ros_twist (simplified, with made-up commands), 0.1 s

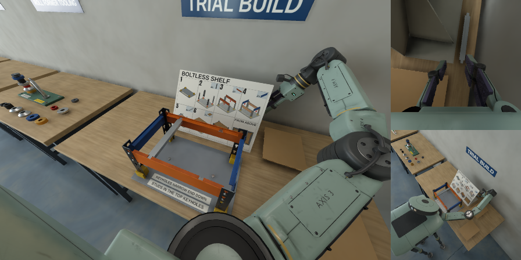R 850 -81 138, -1 48 -87, 99 13 6, 42. Base. Head 23 45. Camera 231 32 501, 66 28 -70, 39 -92 0

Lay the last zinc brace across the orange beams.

twist: {linear: {x: 0.073, y: 0.119, z: -0.110}, angular: {x: -0.03, y: 0.19, z: -0.33}}
gripper: {position: 0.042}
cmd_vel: {linear: {x: 0.000, y: 0.000}, angular: {z: 0.00}}
head: {pan: 0.00, tilt: 0.00}
